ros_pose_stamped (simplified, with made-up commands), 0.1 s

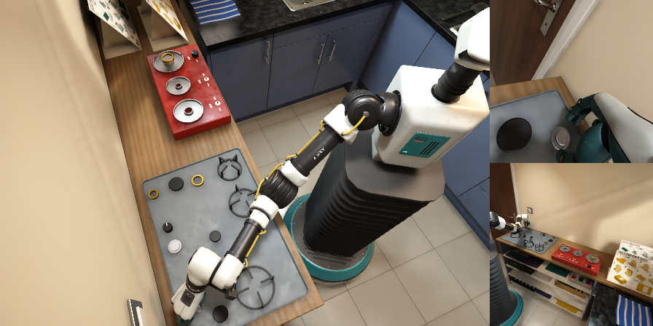R 566 -569 966, 0 0 -100, 92 -40 0, 47, tips 15 16 124, 24 78 125, 6 77 125, -10 40 66, -22 39 59. Base. Camera 588 -404 1975, -48 -9 -87, -18 98 0
pose: {position: {x: 0.5665, y: -0.5686, z: 0.9659}, orientation: {x: -0.837, y: -0.548, z: 0.002, w: 0.002}}
gripper: {position: 0.0466}
thumb: {thumb_x: 0.0151, thumb_y: 0.0159, thumb_z: 0.1242}
index: {index_x: 0.0237, index_y: 0.0776, index_z: 0.1254}
middle: {middle_x: 0.0064, middle_y: 0.0774, middle_z: 0.1252}
ring: {ring_x: -0.0097, ring_y: 0.0402, ring_z: 0.0664}
little: {little_x: -0.0216, little_y: 0.0390, little_z: 0.0593}
base: {forward: 0.0000, left: 0.0000, turn_left: 0.000}

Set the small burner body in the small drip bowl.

pose: {position: {x: 0.5657, y: -0.5692, z: 0.9597}, orientation: {x: -0.836, y: -0.548, z: 0.002, w: 0.002}}
gripper: {position: 0.0462}
thumb: {thumb_x: 0.0147, thumb_y: 0.0158, thumb_z: 0.1243}
middle: {middle_x: 0.0064, middle_y: 0.0765, middle_z: 0.1248}
ring: {ring_x: -0.0097, ring_y: 0.0402, ring_z: 0.0665}
little: {little_x: -0.0210, little_y: 0.0391, little_z: 0.0596}
base: {forward: 0.0001, left: 0.0001, turn_left: 0.000}
